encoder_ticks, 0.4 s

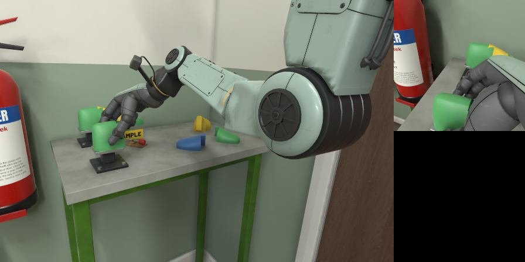R joints 6 1 102 34 -67 0, 585 107 84, 0 54 -84, 100 4 2, 54, tips 23 18 149, 31 91 150, 8 92 150, -13 51 68. Torso joints 766. Base. Camera -29 262 280, 78 -55 -29, -56 -82 4
2112,2058,3209,2433,1287,2045,54,23,18,149,31,91,150,8,92,150,-13,51,68,766,0,0,2048

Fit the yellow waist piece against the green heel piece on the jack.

2148,2070,3281,2418,1228,1974,75,19,9,149,30,103,150,8,103,150,-13,49,79,766,0,0,2048
